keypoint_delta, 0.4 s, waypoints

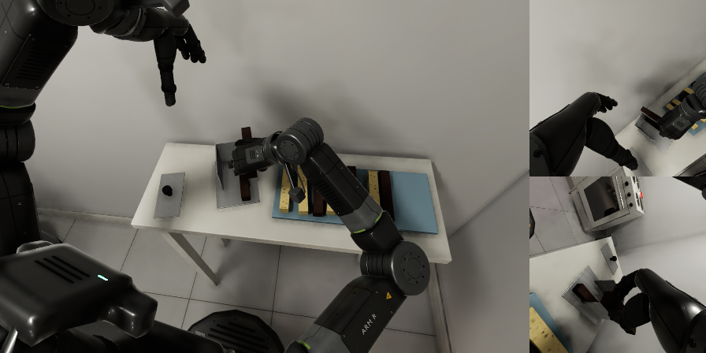R -83 586 429, -8 86 51, -99 -1 -14, 20, tips 15 30 124, 24 65 125, 6 65 125, -10 42 56, -22 42 51. L -163 301 422, 0 100 0, -28 0 -96, 96, tips 15 12 123, 21 -106 124, 4 -106 125, -13 -107 122, -28 -104 102. Base. Camera 742, -7 83 56, 100 8 0

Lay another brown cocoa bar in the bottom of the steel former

R423506493485499500514500504t504530487i498486495m499487494r500499501l500500500 L500500500499500500499500500 B500500500
